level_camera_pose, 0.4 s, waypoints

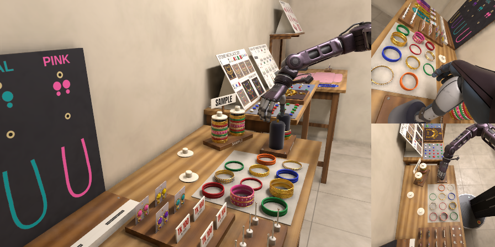R 311 305 936, 0 100 1, -82 1 -58, 73, tips 13 -4 105, 18 82 105, 3 83 105, -10 82 103, -23 83 88. Base. Camera 454, -1 32 95, 100 4 0
R578576484500600501418501442073t500500500i500500500m500500500r500500500l500500500 B500500500

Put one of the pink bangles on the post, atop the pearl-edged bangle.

R558584452500600500418500442073
